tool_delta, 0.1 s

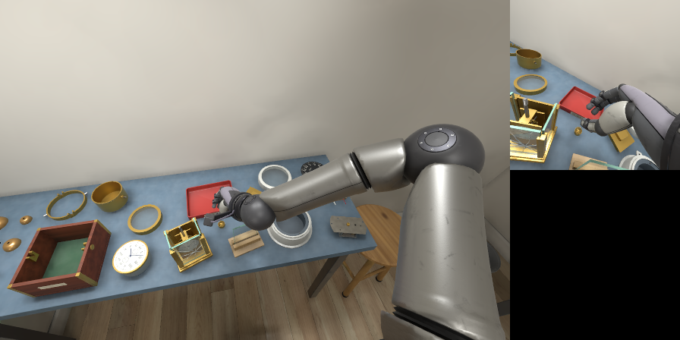R -102 520 329, -47 88 1, -16 -9 98, 16, tips 13 24 105, 20 53 105, 5 53 105, -8 34 55. Base. Camera 691, 0 74 67, 100 0 0

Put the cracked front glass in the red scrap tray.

R542469496510496480494t500502500i501500500m500499500r500500501
